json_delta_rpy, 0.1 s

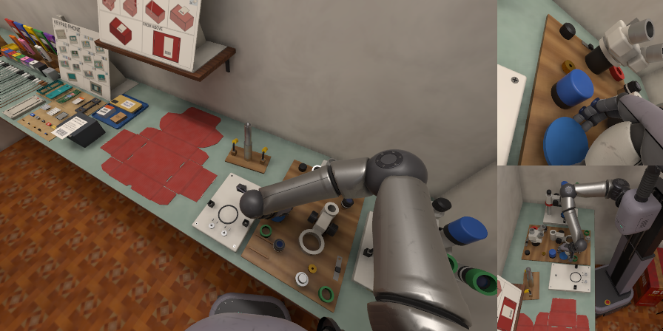R 410 -65 36, 0 0 -100, 51 -86 0, 52, tips 13 6 104, 20 71 105, 5 71 105, -8 34 49. Base. Camera 124 5 684, 59 5 -81, 8 -100 0

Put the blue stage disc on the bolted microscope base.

{"arm": {"position": {"x": -1.4, "y": 10.7, "z": 14.0}, "rotation": {"roll": 0.1, "pitch": 0.0, "yaw": 3.0}, "grip": 0.47}}
